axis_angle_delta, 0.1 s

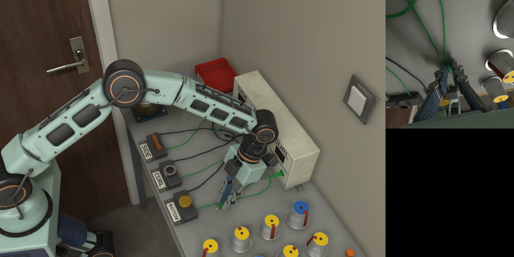R 565 7 26, -31 -13 -94, 37 -93 0, 13. Camera 386 -609 1083, 9 64 -76, 99 -14 0

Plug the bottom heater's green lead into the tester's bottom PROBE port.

position: 0.1 -0.1 0.1; rotation: -0.92 0.07 -0.38 0.2; gripper: 0.0
